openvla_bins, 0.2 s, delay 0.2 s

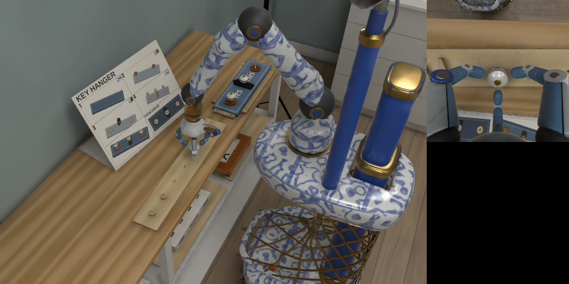R -70 21 1700, -1 70 71, -82 40 -41, 50, tips 0 -33 134, 28 16 134, -29 17 134. Base. Camera 1265, 1 -70 -71

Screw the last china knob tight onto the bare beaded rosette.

128 129 129 128 128 128 88 128 128 128 128 128 128 128 128 128 128 128 128
